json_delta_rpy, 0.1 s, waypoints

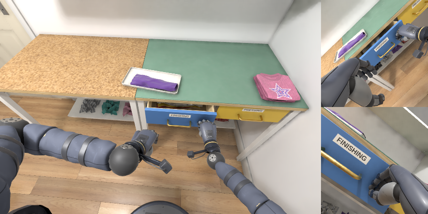R 575 -164 689, 71 9 -70, 70 8 71, 0, tips 16 42 124, 21 53 125, 4 46 123, -12 49 121, -27 53 109. L 361 62 834, 6 -5 -100, -98 20 -7, 50, tips 15 -14 124, 21 -79 125, 4 -80 125, -13 -80 122, -27 -82 109. Base. Head 5 52. Camera 124 6 1402, 61 5 -79, 9 -100 0

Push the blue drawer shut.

{"right": {"position": {"x": 30.3, "y": -2.4, "z": 0.0}, "rotation": {"roll": -0.1, "pitch": 1.4, "yaw": -0.4}, "grip": 0.01, "thumb": {"thumb_x": -0.2, "thumb_y": 3.5, "thumb_z": -1.4}, "index": {"index_x": -0.2, "index_y": -1.7, "index_z": -0.6}, "middle": {"middle_x": -0.9, "middle_y": 4.9, "middle_z": 1.9}, "ring": {"ring_x": -0.4, "ring_y": 2.1, "ring_z": 0.9}, "little": {"little_x": -0.1, "little_y": -0.1, "little_z": 0.0}}, "left": {"position": {"x": 0.5, "y": -0.1, "z": -0.1}, "rotation": {"roll": 0.0, "pitch": 0.1, "yaw": 0.0}, "grip": 0.54, "thumb": {"thumb_x": 0.1, "thumb_y": -0.1, "thumb_z": 0.0}, "index": {"index_x": -0.2, "index_y": -0.1, "index_z": 0.5}, "middle": {"middle_x": 0.0, "middle_y": -0.3, "middle_z": -0.1}, "ring": {"ring_x": -0.1, "ring_y": -0.2, "ring_z": 0.0}}, "base": {"forward": -0.7, "left": 0.0, "turn_left": 0.0}, "head": {"pan": -0.6, "tilt": -0.4}}
